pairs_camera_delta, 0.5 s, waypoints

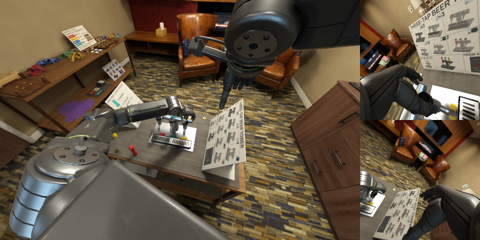R 127 -68 321, 0 64 77, 49 -67 56, 81, tips 13 -10 103, 18 89 104, 3 90 105, -11 90 102, -24 88 86. L 51 7 728, 0 64 77, -79 47 -39, 58, tips 20 -2 104, 20 -72 105, 5 -72 105, -8 -34 55, -18 -33 50. Base. Camera 773, 0 -64 -77

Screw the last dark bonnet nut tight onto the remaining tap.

R: position x=+0 y=-1 z=+1 | L: position x=-18 y=+2 z=-7 rotation rx=-0.3 ry=+0.0 rz=+0.1 grip=-4 thumb thumb_x=-8 thumb_y=-4 thumb_z=+0 index index_x=+0 index_y=+1 index_z=+0 middle middle_x=+0 middle_y=+0 middle_z=+0 ring ring_x=+0 ring_y=+0 ring_z=+0 little little_x=+0 little_y=+0 little_z=+0 | base forward=+0 left=+0 turn_left=+0.0
